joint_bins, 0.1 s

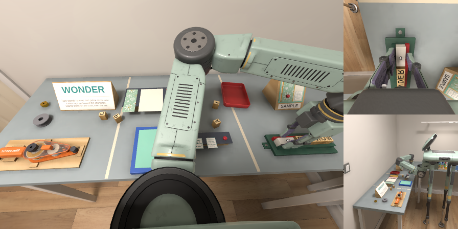R joints 7 110 83 109 71 91 -27, 427 -411 49, 3 0 -100, 100 -1 3, 30. Torso joints 539. Base. Head -3 52. Camera 231 -4 461, 61 -3 -79, -5 -100 0

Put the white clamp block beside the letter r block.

128 128 128 128 128 128 128 82 128 128 128 128 128 128
